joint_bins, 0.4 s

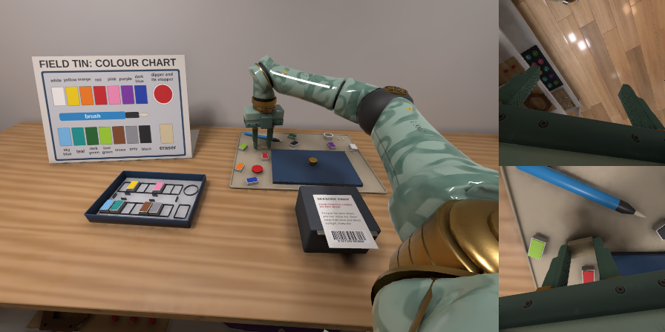R joints 112 66 -89 74 -128 115 7, 582 -500 25, 1 -1 -100, -60 -80 0, 33. L joints 149 82 -102 144 163 -128 110, 338 308 105, -2 0 -100, 0 100 0, 110. Torso joints 146. Base. Head -46 37. Camera 221 -63 368, 55 -57 -61, -72 -69 0

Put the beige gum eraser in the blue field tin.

142 127 125 144 124 144 111 2 128 128 128 128 128 128 128 255 128 128 128 128 128 128
